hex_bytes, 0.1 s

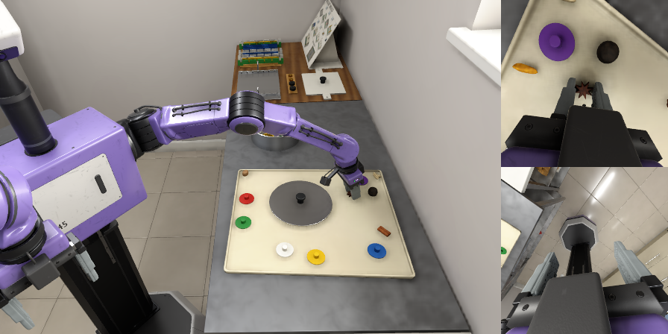R -328 488 292, 0 100 0, -67 0 -74, 94. L 298 835 845, 28 96 9, 31 0 -95, 30. Base. Camera 857, -4 64 77, 100 6 0

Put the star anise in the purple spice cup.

80080080080080080000081C8027A1800800800FFB800800800
